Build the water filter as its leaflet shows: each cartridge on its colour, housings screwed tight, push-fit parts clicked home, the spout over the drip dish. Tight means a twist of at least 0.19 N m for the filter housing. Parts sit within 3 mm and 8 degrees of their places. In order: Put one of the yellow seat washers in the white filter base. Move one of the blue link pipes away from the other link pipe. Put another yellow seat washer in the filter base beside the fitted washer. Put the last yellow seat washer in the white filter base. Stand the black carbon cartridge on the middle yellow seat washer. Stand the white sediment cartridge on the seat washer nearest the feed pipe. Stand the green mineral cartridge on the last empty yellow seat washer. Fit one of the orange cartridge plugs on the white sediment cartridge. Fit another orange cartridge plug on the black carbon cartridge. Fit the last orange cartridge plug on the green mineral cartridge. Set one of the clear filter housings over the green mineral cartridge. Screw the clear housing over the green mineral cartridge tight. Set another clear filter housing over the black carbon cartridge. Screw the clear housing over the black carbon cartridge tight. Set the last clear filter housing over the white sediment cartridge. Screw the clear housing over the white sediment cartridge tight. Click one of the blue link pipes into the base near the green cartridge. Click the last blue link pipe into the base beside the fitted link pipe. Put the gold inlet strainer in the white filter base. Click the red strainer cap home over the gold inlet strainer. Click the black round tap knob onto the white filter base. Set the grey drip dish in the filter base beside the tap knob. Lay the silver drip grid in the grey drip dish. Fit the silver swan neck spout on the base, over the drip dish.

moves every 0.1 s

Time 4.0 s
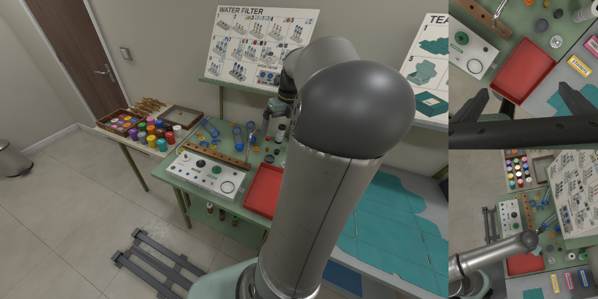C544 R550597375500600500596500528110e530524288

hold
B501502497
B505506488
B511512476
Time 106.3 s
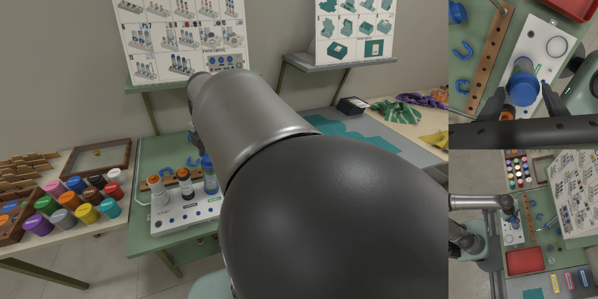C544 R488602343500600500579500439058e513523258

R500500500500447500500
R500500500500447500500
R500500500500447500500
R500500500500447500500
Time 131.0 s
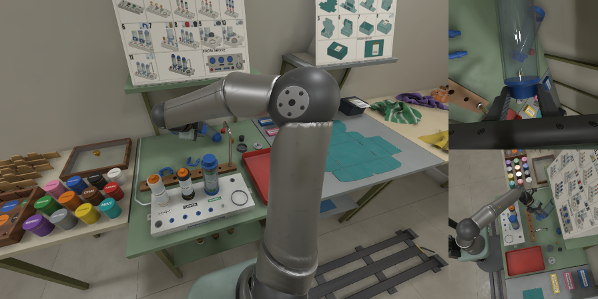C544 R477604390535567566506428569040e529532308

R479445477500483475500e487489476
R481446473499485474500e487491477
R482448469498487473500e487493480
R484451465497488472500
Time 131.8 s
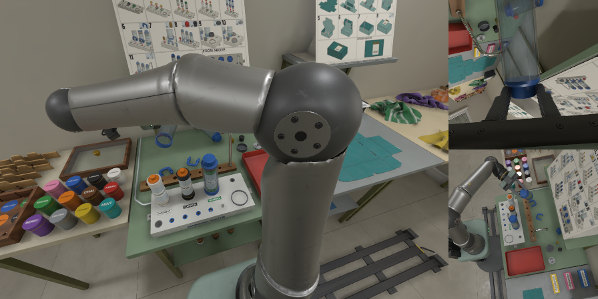C544 R463561359549536579428466560040e519524285

R506490445495494472500
R507501454496496477500
R507508468497497484500
R505508484498499492500
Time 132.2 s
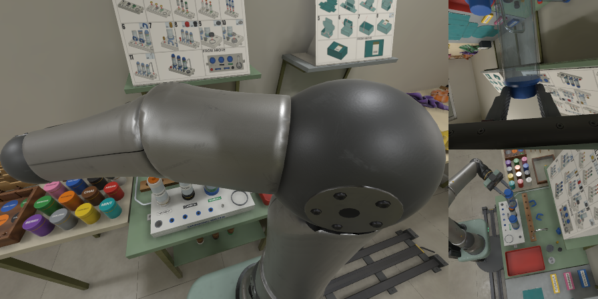C544 R466560339553523581417497555040e519522270

hold
hold
R500500501500500500500
hold
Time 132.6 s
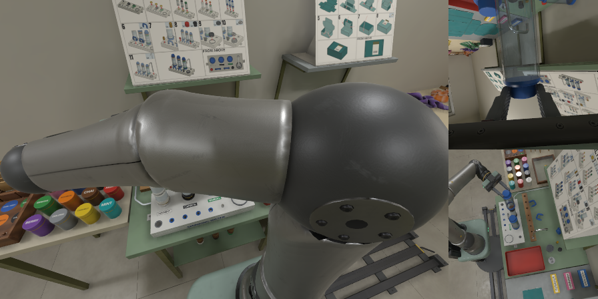C544 R466561338554522581417499555040e519522270

R500505501
R500512500
R500519500499500500500e499501517
R500526500e498503524
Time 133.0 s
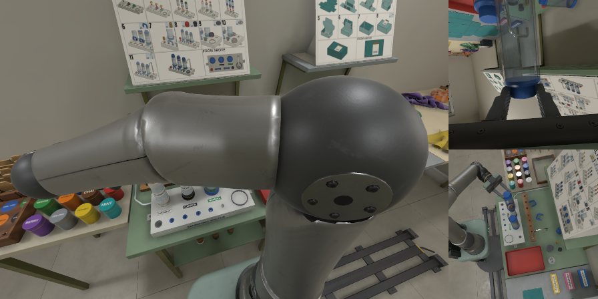C544 R466566338554523581417500555040e519523274

R500532501e494504525
R500536501e490504522
R500537499e487505519
R500537500500500501500e485506517
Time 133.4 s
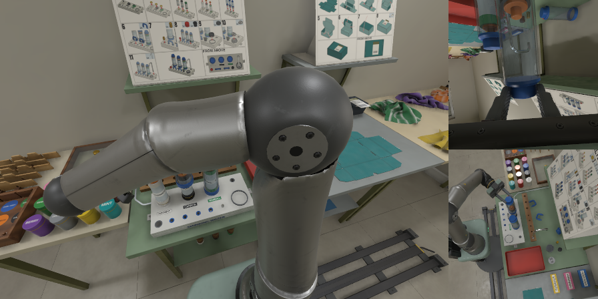C544 R467581338554523581417500555040e514525284

R500537500e483506515
R500536500e482507516
R500529500e484507512
R500520500e488505505
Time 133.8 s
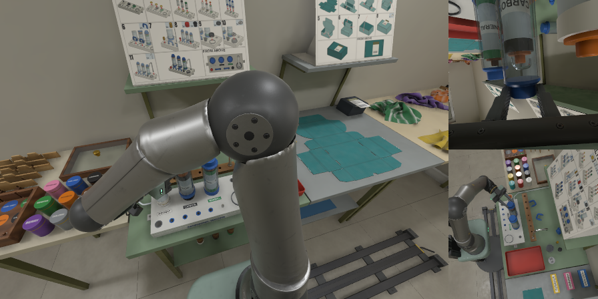C544 R467596338554523581417499555040e507528291

R500510499e494502501
hold
hold
R500500500500500500500
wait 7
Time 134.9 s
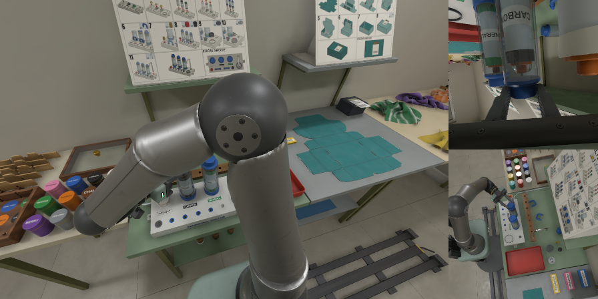C544 R467599338554523581417499555040e505528291

R500500500500500500510
R500500500500500500507
hold
hold
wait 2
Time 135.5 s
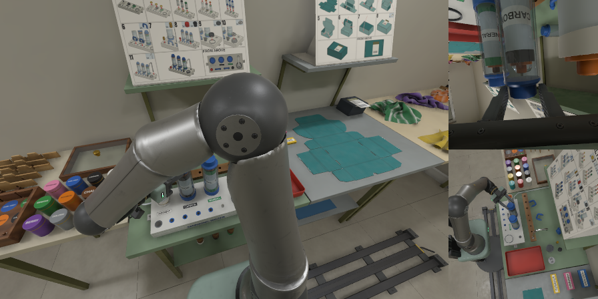C544 R467599338554523581417499555047e505528291

R497495497499500500500
R495490494497499500500
R496490494489497501500
R498493497481496502503
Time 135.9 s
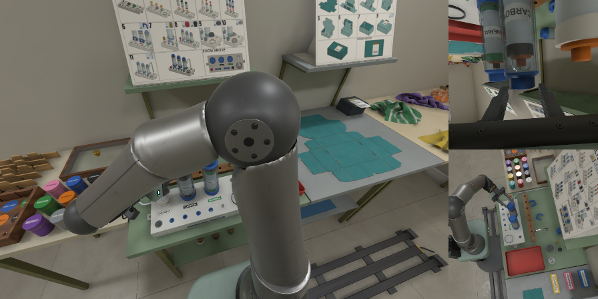C544 R465596336552529580416503554047e509526287

R500497499476495503500
R501502501473494503503
R502502502472492504500
R501502503472490505500
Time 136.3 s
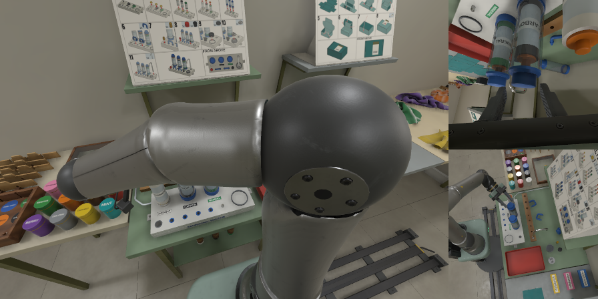C544 R466596336543561566411518541052e519522272

R501502502473489506500
R500501502474488507503
R501500501474487507500
R501500500474487507500
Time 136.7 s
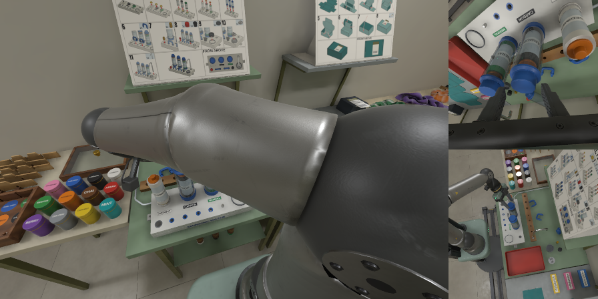C544 R466596337526587542404521516055e523522262

R500500501475487509500
R500500500477486511503
R500502500479486511500
R500505500481487509500
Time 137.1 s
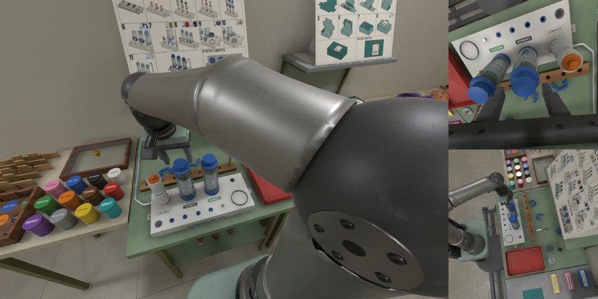C544 R466596337506599512401507490058e523522265

R500512500487492506500
R500516499494497503500
R500511499
hold
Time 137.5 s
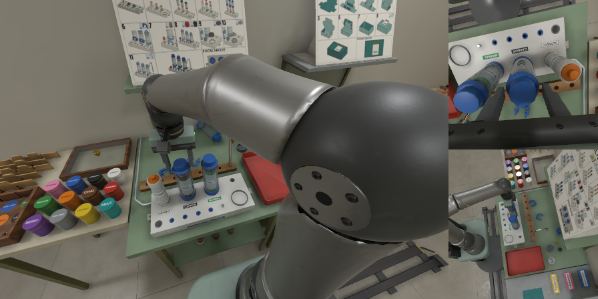C544 R466601337500600500402500482058e523522270

hold
R500500500500500500479
hold
hold
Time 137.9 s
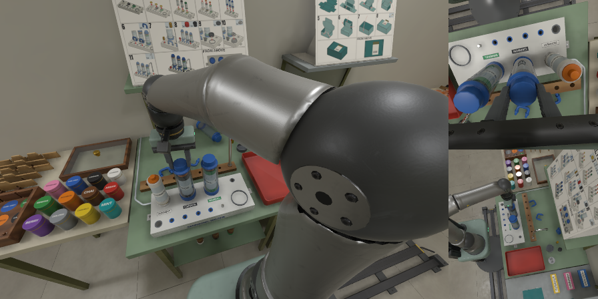C544 R466601337500600500402500482041e523522270

hold
R500500500500503500500
R500500500500522500500
R500500500500542500500
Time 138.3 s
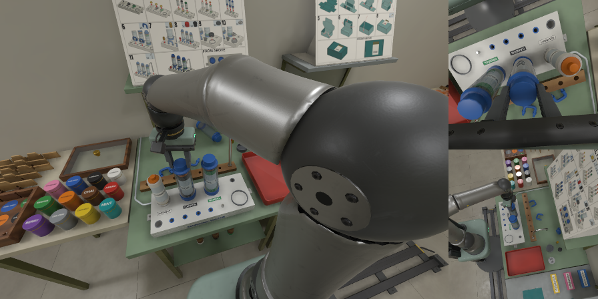C544 R466601337500600500400500506041e523522270

R500500500500550500500
R500500500500552500500
R499500500500552499500
R499500500500552499500
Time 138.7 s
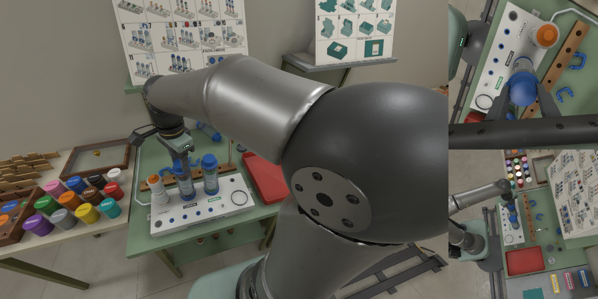C544 R466601337500600500434500575041e523522270

R499500500500552499500
R499500500500552500500
R499500500500552500500
R499500500500552500500
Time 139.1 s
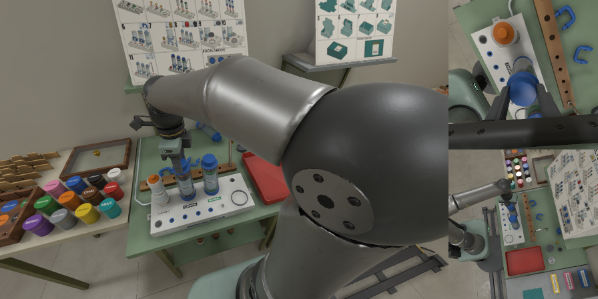C544 R466601337500600500508500600041e523522269

R499500500500552500500
R499500501500553500500
R499500501500552500500
R499500501500552500500
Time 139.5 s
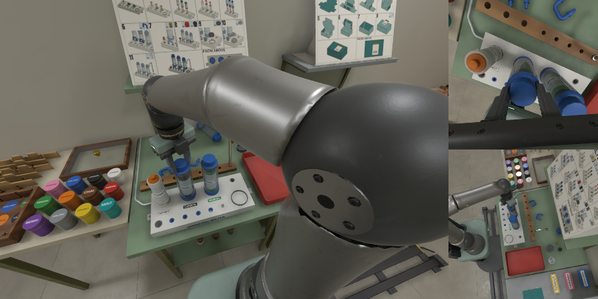C544 R466601337500600500577500564041e523522269

R499500501500552500500
R499500501500552500500
R499500501500552500500
R500500501500552500500
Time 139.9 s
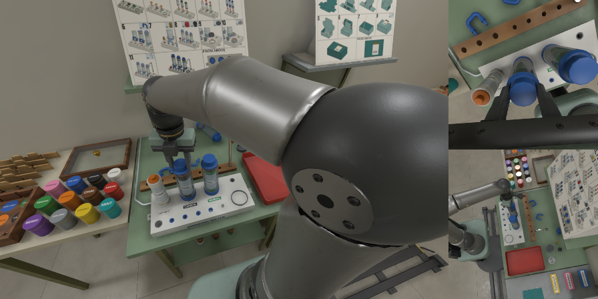C544 R466601337500600500599500490041e523522270

R500500501500552500500
R500500501500553500500
R500500501500552500500
R500500501500552500500
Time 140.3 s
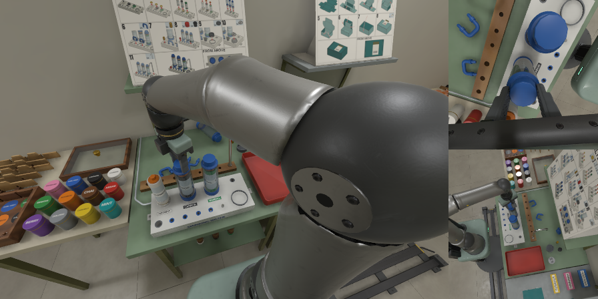C544 R466601337500600500562500421041e523522270

R500500501500552500500
R500500501500549500500
R500500501500530500500
R500500501500510500500
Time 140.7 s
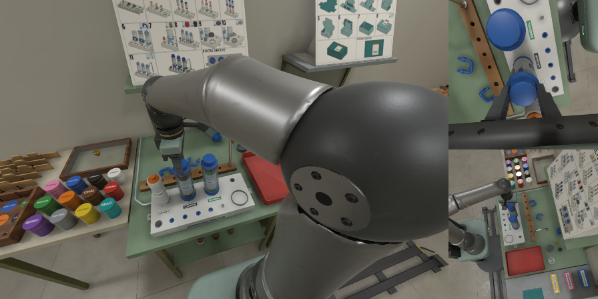C544 R466602337500600500510500400041e523522270

hold
R500500501500500500500
hold
R500500500500500500517
hold
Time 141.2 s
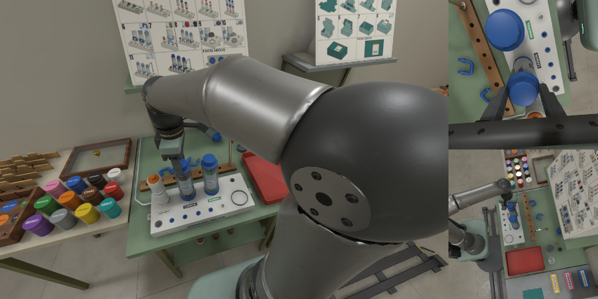C544 R466602337500600500509500400058e523522270

hold
hold
R500500500500496500500
R500500500500477500500
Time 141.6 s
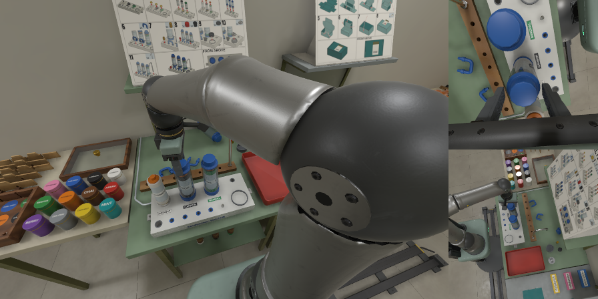C544 R466602337500600500516500401058e523522270

R500500500500457500500
R500500500500448500500
R500500500500447500500
R500500500500447500500
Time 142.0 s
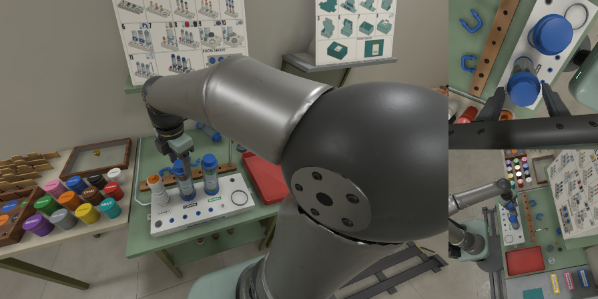C544 R466602337500600500581500441058e523522270

R500500500500447500500
R500500500500447500500
R500500500500447500500
R501500500500447500500
